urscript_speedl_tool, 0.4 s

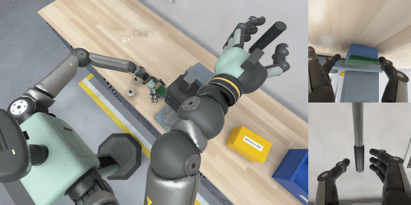R 236 252 224, 68 3 73, -73 0 68, 49, tips 0 -34 145, 23 33 147, 0 33 146, -23 33 147. L 45 1023 443, 63 73 -27, 39 0 92, 96, tips 0 58 145, 23 -103 129, 0 -56 146, -23 -102 129. Camera 1049, -1 95 32, 100 1 0

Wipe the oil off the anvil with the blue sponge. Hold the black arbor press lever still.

speedl(in_tool([0.000, 0.000, -0.079, 0.00, 0.00, 0.00]), a=5) # right
rq_move(154) # right
set_thumb([0.000, 0.000, 0.000]) # right
set_index([0.000, 0.000, 0.000]) # right
set_middle([0.000, 0.000, 0.000]) # right
set_ring([0.000, 0.000, 0.000]) # right
speedl(in_tool([-0.017, -0.001, -0.103, 0.00, 0.00, 0.00]), a=5) # left
rq_move(60) # left
set_thumb([0.000, 0.000, 0.000]) # left
set_index([0.000, 0.000, 0.000]) # left
set_middle([0.000, 0.000, 0.000]) # left
set_ring([0.000, 0.000, 0.000]) # left
